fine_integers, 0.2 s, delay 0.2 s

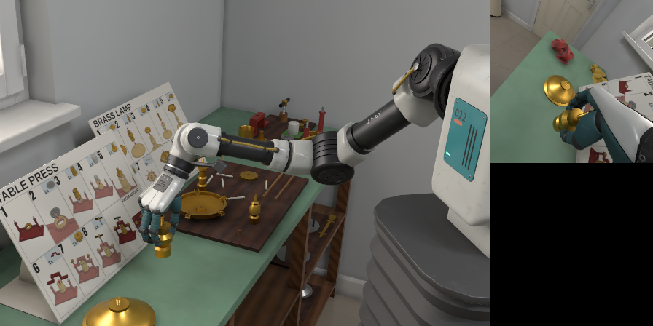R 494 -401 131, 0 0 -100, 76 65 0, 36, tips 15 21 124, 24 72 125, 5 73 125, -10 43 56, -22 42 51. Base. Camera 595 737 834, -22 -88 -41, -98 21 5
49380,-40137,13062,13127,28504,-12,3628,1506,2097,12420,2357,7189,12526,540,7260,12530,-1044,4307,5572,-2205,4192,5080,0,0,0

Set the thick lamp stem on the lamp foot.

49413,-40145,13194,13135,28525,-12,2153,1727,4841,11609,2193,5803,12199,538,5882,12085,-1020,4252,5587,-2162,4190,5071,1455,-632,1838
